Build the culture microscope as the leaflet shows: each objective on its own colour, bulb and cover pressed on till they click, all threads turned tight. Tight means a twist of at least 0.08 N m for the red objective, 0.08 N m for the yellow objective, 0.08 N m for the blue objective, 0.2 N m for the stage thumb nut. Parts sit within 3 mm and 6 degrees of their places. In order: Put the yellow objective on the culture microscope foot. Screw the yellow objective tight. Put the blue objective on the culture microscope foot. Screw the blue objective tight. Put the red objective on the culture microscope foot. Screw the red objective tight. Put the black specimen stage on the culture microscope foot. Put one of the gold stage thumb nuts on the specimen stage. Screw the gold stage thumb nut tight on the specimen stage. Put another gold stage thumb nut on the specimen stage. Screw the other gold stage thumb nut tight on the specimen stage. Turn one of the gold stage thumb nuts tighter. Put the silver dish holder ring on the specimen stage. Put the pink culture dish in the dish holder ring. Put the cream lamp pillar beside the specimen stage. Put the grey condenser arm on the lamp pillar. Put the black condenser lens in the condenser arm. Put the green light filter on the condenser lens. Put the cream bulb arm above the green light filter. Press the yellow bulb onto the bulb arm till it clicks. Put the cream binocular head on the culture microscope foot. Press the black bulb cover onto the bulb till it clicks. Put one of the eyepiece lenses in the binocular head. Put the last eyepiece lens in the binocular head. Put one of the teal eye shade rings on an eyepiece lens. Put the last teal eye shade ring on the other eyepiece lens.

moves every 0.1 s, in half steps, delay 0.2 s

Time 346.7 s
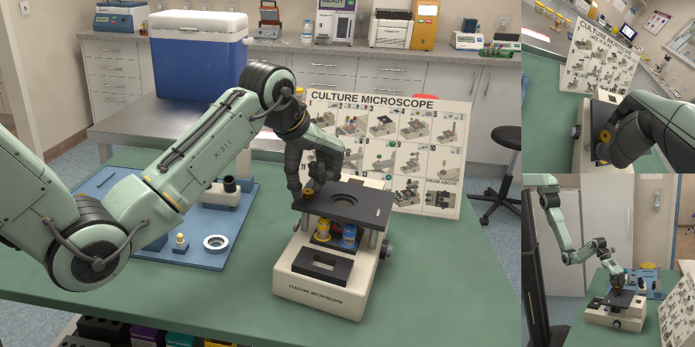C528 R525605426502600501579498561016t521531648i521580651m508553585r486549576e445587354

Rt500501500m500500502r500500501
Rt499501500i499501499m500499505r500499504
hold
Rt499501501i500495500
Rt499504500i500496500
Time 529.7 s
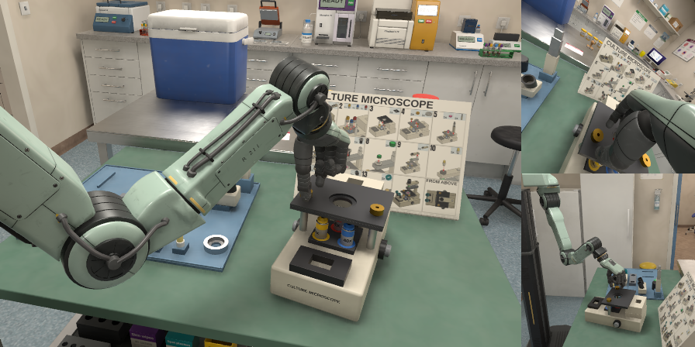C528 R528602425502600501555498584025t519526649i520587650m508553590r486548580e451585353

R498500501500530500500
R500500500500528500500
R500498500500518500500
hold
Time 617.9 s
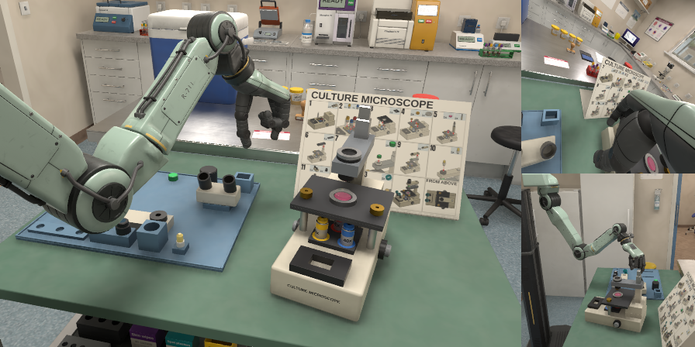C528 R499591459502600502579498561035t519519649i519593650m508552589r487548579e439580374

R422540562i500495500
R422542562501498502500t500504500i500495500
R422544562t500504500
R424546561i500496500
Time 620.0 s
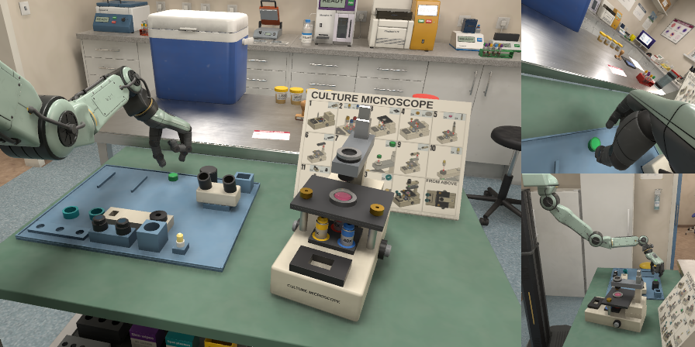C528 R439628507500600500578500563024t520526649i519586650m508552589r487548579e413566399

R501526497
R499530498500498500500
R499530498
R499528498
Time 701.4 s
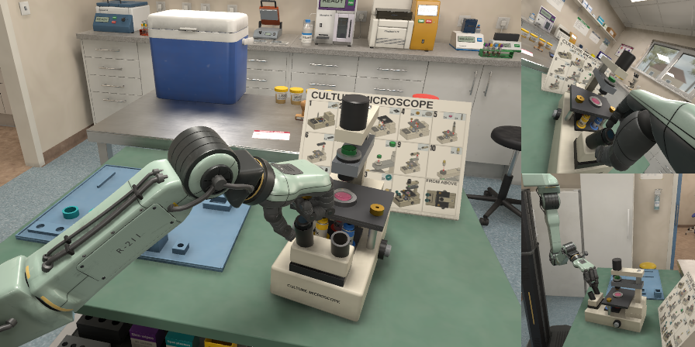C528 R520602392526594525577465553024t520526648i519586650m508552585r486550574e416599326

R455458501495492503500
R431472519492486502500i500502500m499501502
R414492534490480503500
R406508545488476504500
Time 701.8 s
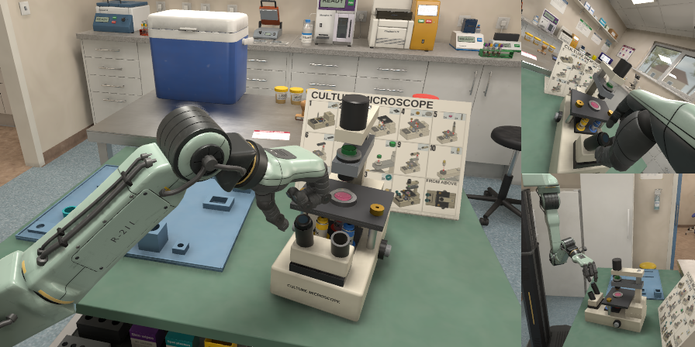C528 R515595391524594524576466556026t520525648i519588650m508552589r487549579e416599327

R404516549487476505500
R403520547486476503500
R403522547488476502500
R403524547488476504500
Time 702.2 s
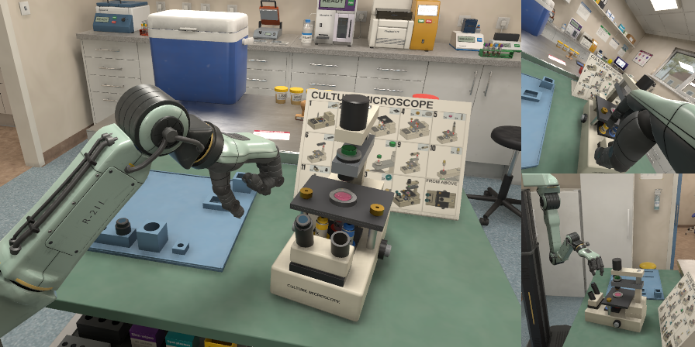C528 R495595400519596519566473570028t520524648i520589650m508552589r487548580e411599325

R404528546488476504500
R404532546488476502500
R406534545489478501500
R406536545489478501500
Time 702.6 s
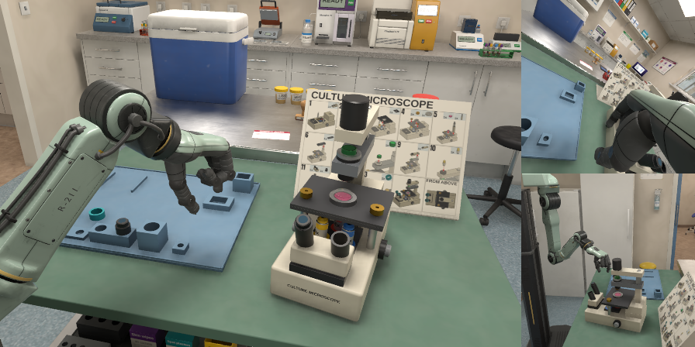C528 R474601410516598512553481582028t520524648i520589650m508552589r487548580e407599322

R408538544489478501500
R409542546490478503500
R409544546488478504500
R412542542489478501500
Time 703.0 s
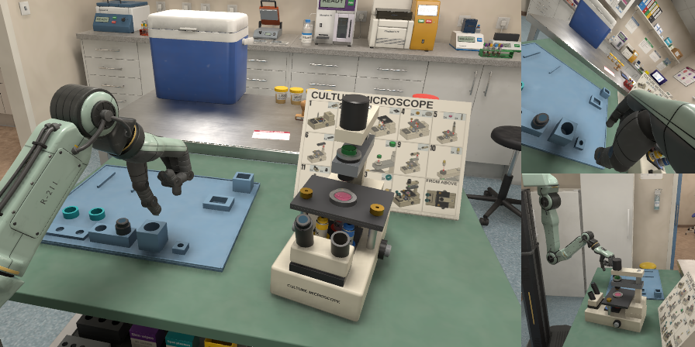C528 R454608419515599506539489591028t520524648i520589650m508552589r487548580e407599320

R420540540491480500500
R434534533492484502500
R453526523494488501500
R473516514
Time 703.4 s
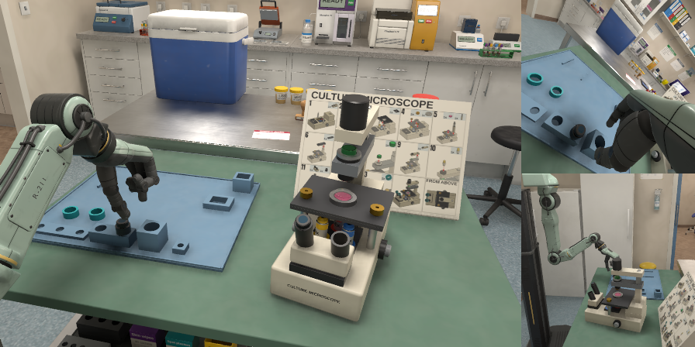C528 R434618428514599499524497597028t520524648i520589650m508552589r487548580e408599323

hold
R498500501501498502500
hold
hold
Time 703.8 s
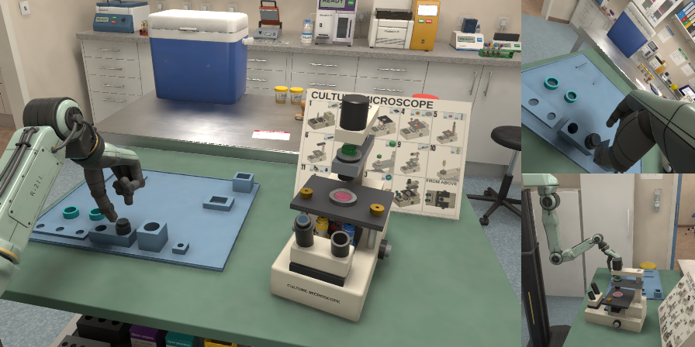C528 R428621432514599497519500598028t520524648i520589650m508552589r487548580e409599325

hold
hold
hold
R502514499
R502528499
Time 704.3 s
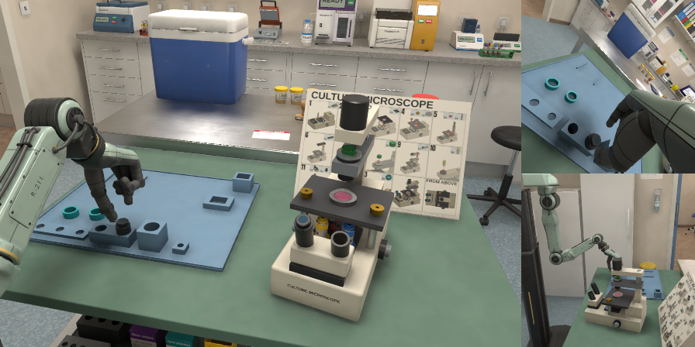C528 R428621432514599497518500598028t520524648i520589650m508552589r487548580e409599325

R500530500
R500528500
R500528500
R499526498t500502500i500498500
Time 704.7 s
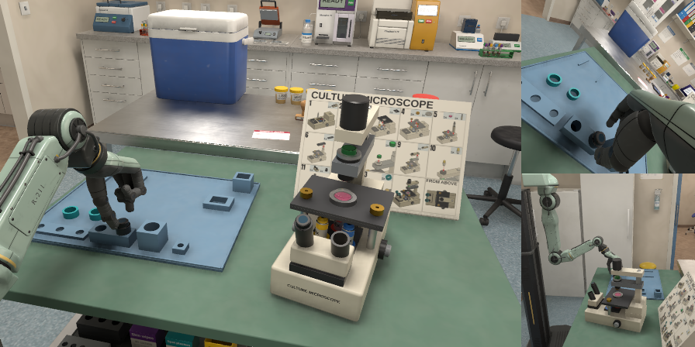C528 R428627432514599497518500598028t520524648i520589650m508552589r487548580e408599323

R500522500t500505500i500495500
R500516500i500495500
R500510500t500504500i500494500
Rt499503500i500494500
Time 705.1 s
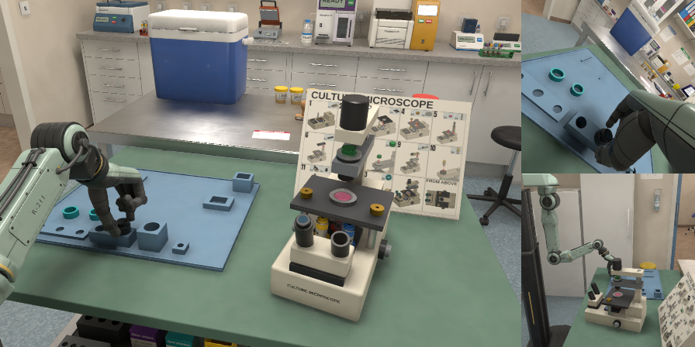C528 R428632432514599497518500598024t520527648i520586650m508552589r487548580e408599321

Rt500503500i501494500
Rt500503500i501494500
Rt500503500i501494500
Rt500501500i500497499
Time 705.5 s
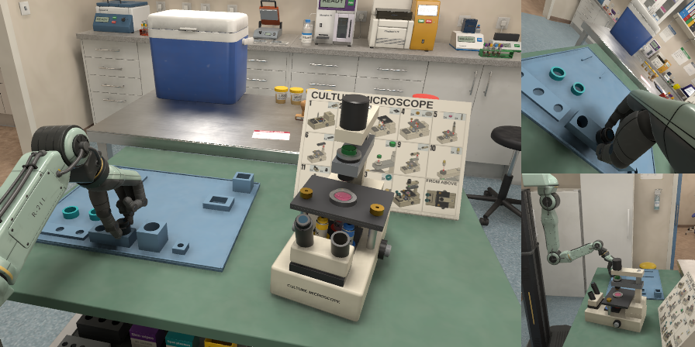C528 R428633431514599497518500598017t519530648i521580650m508552589r487548580e408599321

Rt501506499i501493498m500500498r500500498
Rt501511497i501489496m501500496r500500496
Rt501513497i501488497
Rt501513497i501488497m500500496r500500496
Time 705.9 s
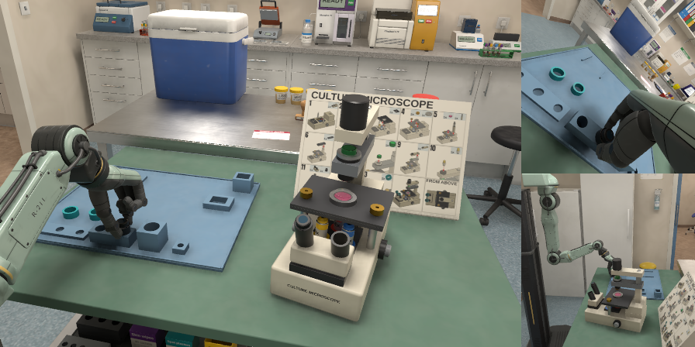C528 R428633431514599497518500598015t520531649i521578650m508553588r487549578e408599321

R500496500i502488497m500500496r500500497
R500482500m500500496r500500497
R500466500m500500496r500501497
R504454498500502500500
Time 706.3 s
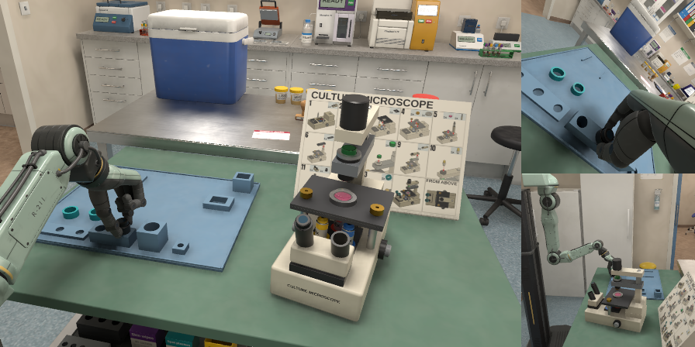C528 R428632431514599497518500598014t520532648i521577650m508553583r487549573e408599321

R512448493503504501500m500500496r500501497
R539450479505510502500
R567456464505516502500m500501497r500501497
R580460455505520502500
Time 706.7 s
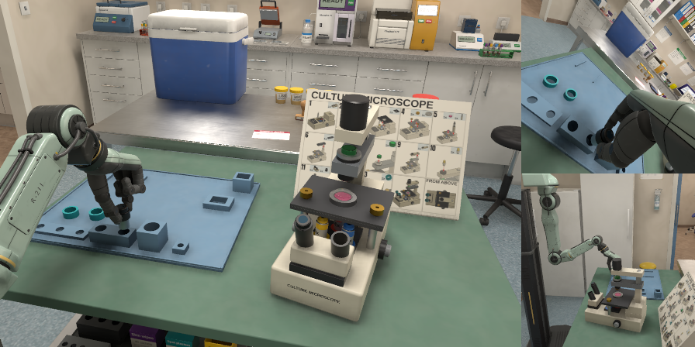C528 R430622430513599499521498598014t520532648i521577650m508553578r487550570e408599323

R587462454508522502500
R588462453510524502500
R588462453509524500500
R587462451509522500500
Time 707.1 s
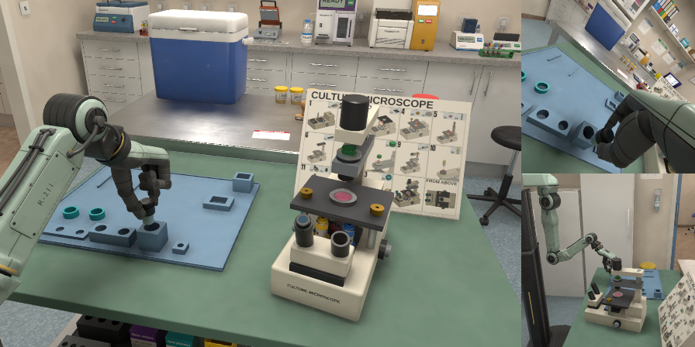C528 R448613421511599503535493593015t519532648i521577650m508554576r487551568e407599320

R588462453509522500500
R588462453507524501500
R588462453507524501500
R588464453508522498500
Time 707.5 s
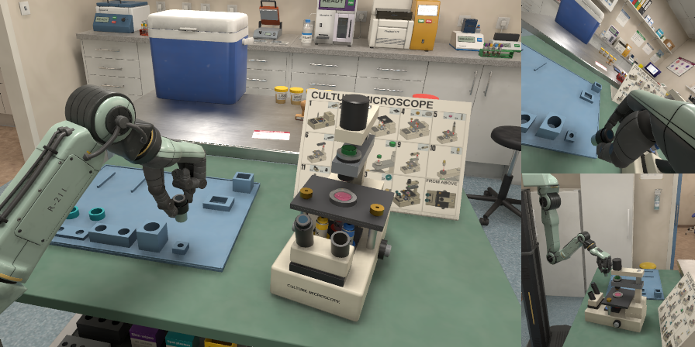C528 R467605411511599509551487585015t519532648i521577650m508554576r487551568e406599320

R588462453508522498500
R587462451509524500500
R588462453508524498500
R587464454508524498500
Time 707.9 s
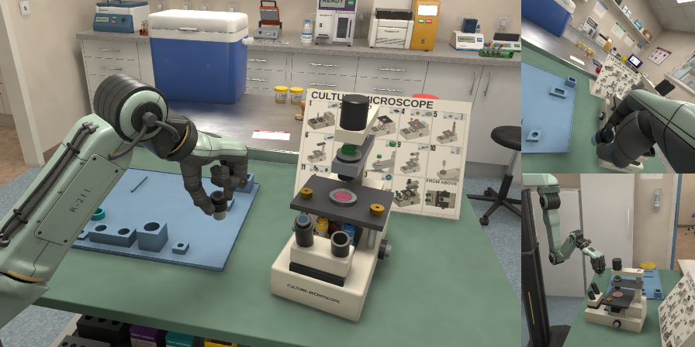C528 R486597401512598513564482574015t519532648i521577650m508554576r487551568e410599324

R587464454508522498500
R589466455509522495500
R590470457509524495500
R592482460510524497500
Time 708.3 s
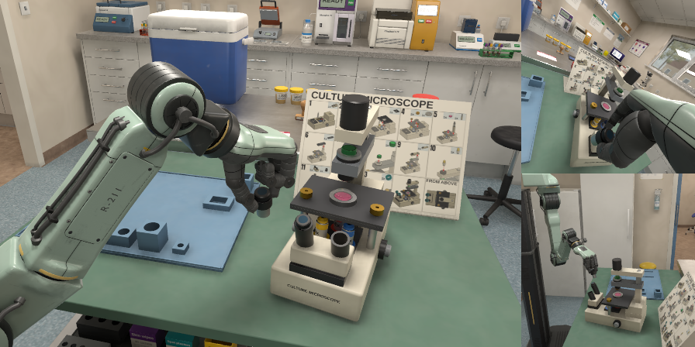C528 R506589390515597518576477561015t519532648i521577650m508554576r487551568e419599329

R595496466508524498500
R585522480507522496500
R567542494504516495500
R539544504503508496500
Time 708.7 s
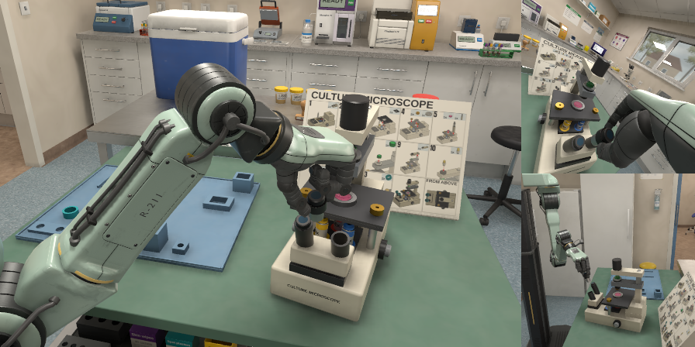C528 R526586382520595522585472545015t519532648i521577650m508554576r487551568e430597331

R516534509501504497500
R503520510
hold
hold
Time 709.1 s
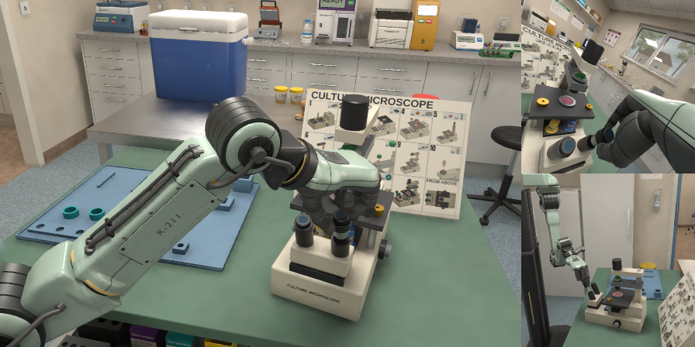C528 R534594383522595522587470539015t519532648i521577650m508554576r487551568e430597330

R500500500
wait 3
R500502500501500502500
R501506502
R501508502501498502500
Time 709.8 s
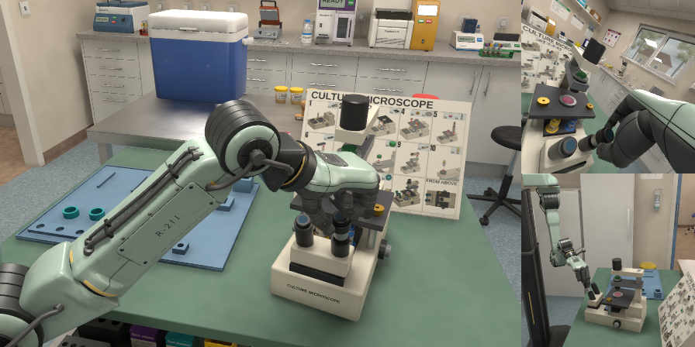C528 R534595383523595522587470539015t519532648i521577650m508554576r487551568e429597330

R502510504
R502510504
R502510504
R502510504
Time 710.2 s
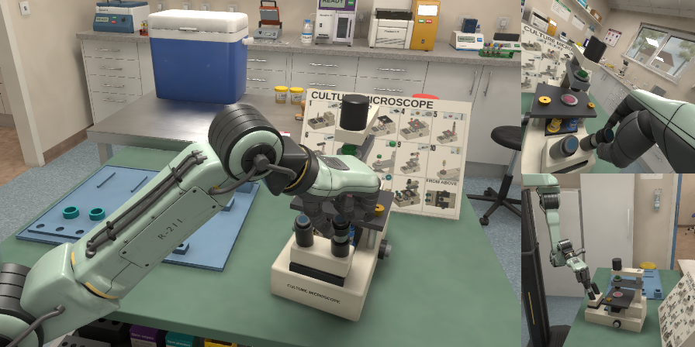C528 R534596384522595523587471540015t519532648i521577650m508554576r487551568e429597330

R502510504
R500510504
R500510504
R502510504
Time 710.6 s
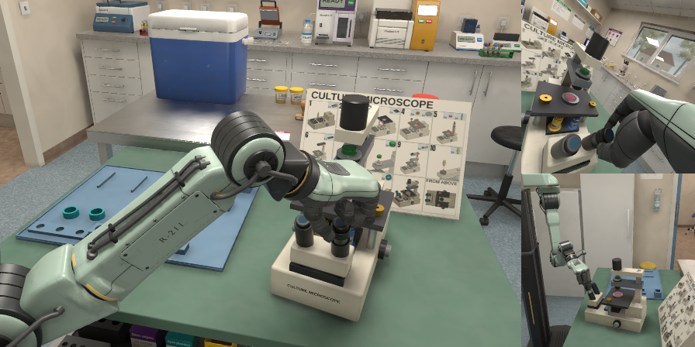C528 R535599385521595523587471540015t519532648i521577650m508554576r487551568e428597330

R502510504
R502510504
R502510504
R501508502
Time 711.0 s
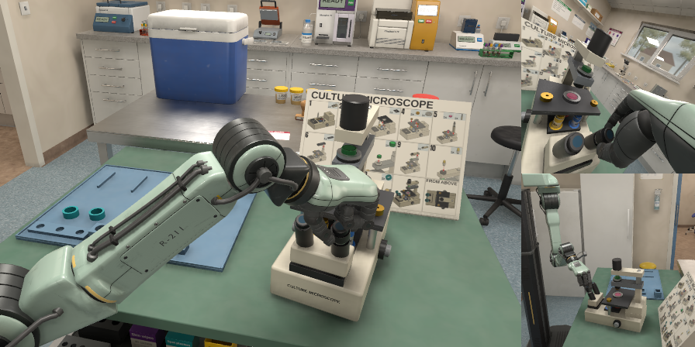C528 R535601386521595523587471540015t519532648i521577650m508554576r487551568e428597330

hold
hold
Rt501508498i501492498r500501500
Rt500502500i500498500r500501500
